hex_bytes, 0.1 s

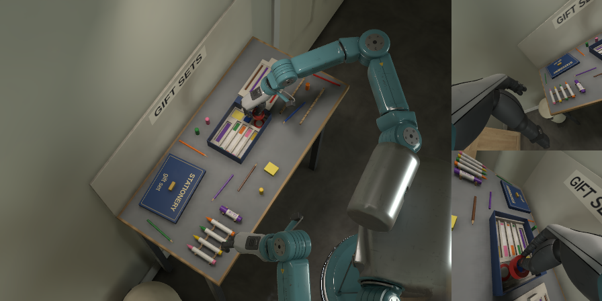R -21 1723 900, 0 100 0, -98 0 -21, 0, tips 15 39 124, 17 55 125, 6 45 62. L -35 1474 371, 0 100 0, 97 0 -23, 96, tips 15 12 123, 21 -106 124, 4 -106 125. Base. Camera 1799, -6 91 41, 100 7 0

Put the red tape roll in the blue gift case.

81380185A7D87FE7FFFEB800800800800800800800800800800800800800800800000800800800800800800800800800800800800
